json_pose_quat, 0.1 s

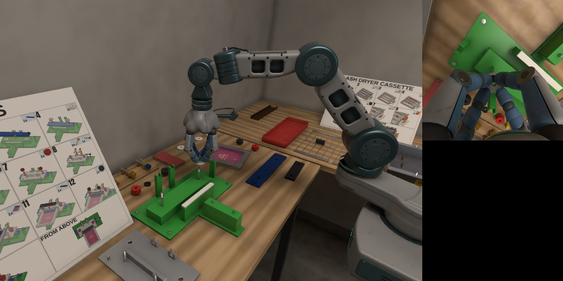R 631 184 133, 0 0 -100, 3 100 0, 16, tips 0 -14 158, 17 0 157, 0 21 158, -18 0 158. Base. Camera 151 745 551, 55 -71 -44, -77 -64 5
{"arm": {"position": [0.631, 0.184, 0.133], "rotation": [0.002, -0.013, -1.000, 0.002], "gripper": 0.016, "thumb": [0.000, -0.014, 0.158], "index": [0.017, 0.000, 0.157], "middle": [0.000, 0.021, 0.158], "ring": [-0.018, 0.000, 0.158]}, "base": [0.000, 0.000, 0.000]}

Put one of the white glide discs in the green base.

{"arm": {"position": [0.631, 0.184, 0.129], "rotation": [0.001, -0.012, -1.000, 0.001], "gripper": 0.001, "thumb": [0.000, -0.002, 0.152], "index": [0.002, 0.000, 0.149], "middle": [0.000, 0.002, 0.149], "ring": [-0.001, 0.000, 0.149]}}
